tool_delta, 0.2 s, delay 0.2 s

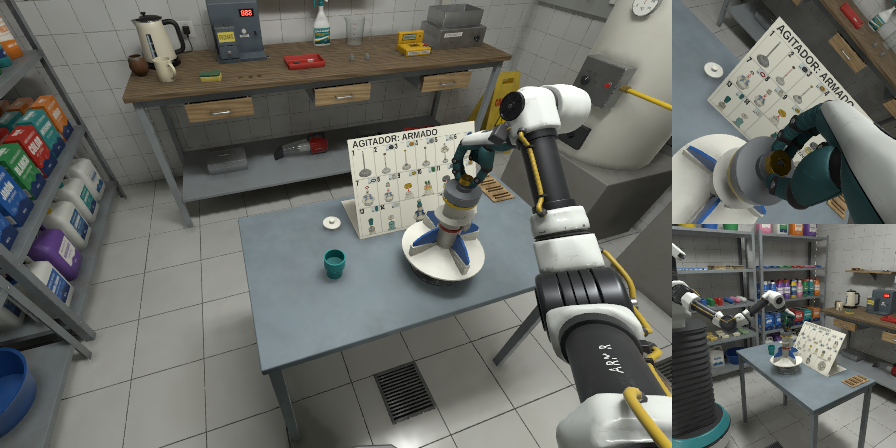R 298 426 590, 0 100 -1, -50 1 87, 22, tips 15 28 124, 24 64 125, 6 65 126, -10 40 64, -21 39 58. Base. Head -18 42. Camera 733, 1 70 72, 100 -1 0

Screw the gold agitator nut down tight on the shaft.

R500501500500500601484t503523493i498490496m499489496r500500496l501501496 B500500500
